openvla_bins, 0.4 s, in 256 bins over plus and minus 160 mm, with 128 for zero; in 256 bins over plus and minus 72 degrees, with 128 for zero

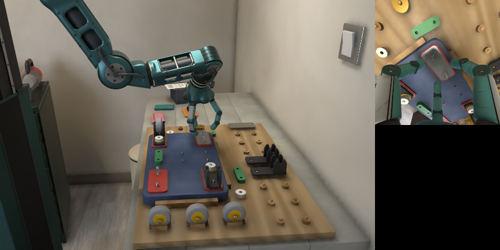R 45 6 1073, 8 92 39, 50 30 -81, 60, tips 0 -38 152, 33 19 152, -34 19 153. Base. Camera 1323, -1 -92 -40

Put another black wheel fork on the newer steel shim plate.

187 110 77 130 176 151 104 128 128 128 128 128 128 128 128 128 128 128 128
